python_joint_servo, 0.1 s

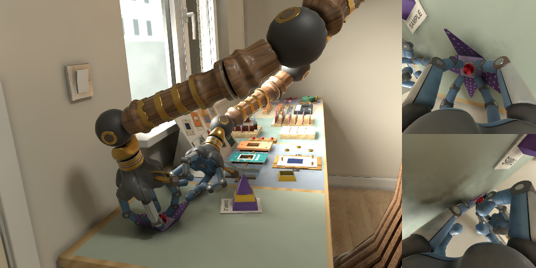R joints 6 35 -76 57 86 -24 -59, 662 287 20, 22 81 -55, 15 53 84, 18, tips 0 -3 180, 34 0 132, 0 34 132, -34 0 132. L joints 50 55 -85 46 82 -78 -69, 703 433 28, -11 -36 -92, -48 83 -27, 41, tips 0 30 179, 31 0 179, 0 -31 179, -32 0 179. Torso joints 485. Base. Camera 355 1177 444, 27 -93 -25, -96 -26 -7
right.servo_j([0.108, 0.617, -1.320, 0.994, 1.499, -0.423, -1.033])
right.gripper.move(0.018)
right.move_thumb(0.000, -0.003, 0.180)
right.move_index(0.034, 0.000, 0.132)
right.move_middle(0.000, 0.034, 0.132)
right.move_ring(-0.034, 0.000, 0.132)
left.servo_j([0.871, 0.965, -1.477, 0.806, 1.435, -1.360, -1.197])
left.gripper.move(0.041)
left.move_thumb(0.000, 0.030, 0.179)
left.move_index(0.031, 0.000, 0.179)
left.move_middle(0.000, -0.031, 0.179)
left.move_ring(-0.032, 0.000, 0.179)
torso.move(0.485)
base.move(0.000, 0.000, 0.000)

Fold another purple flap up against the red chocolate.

right.servo_j([0.124, 0.616, -1.325, 1.034, 1.473, -0.420, -1.004])
right.gripper.move(0.015)
right.move_thumb(0.000, 0.000, 0.179)
right.move_middle(0.000, 0.035, 0.132)
right.move_ring(-0.035, 0.000, 0.132)
left.servo_j([0.868, 0.958, -1.475, 0.794, 1.438, -1.354, -1.209])
left.gripper.move(0.049)
left.move_thumb(0.000, 0.038, 0.182)
left.move_middle(0.000, -0.030, 0.179)
left.move_ring(-0.033, -0.001, 0.180)
